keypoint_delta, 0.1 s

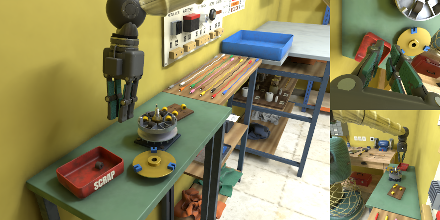R -109 305 586, -11 98 -19, 90 2 -43, 17. Camera 1294, 0 46 89, 100 1 0

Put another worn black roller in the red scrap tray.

R543497537500501501500501501
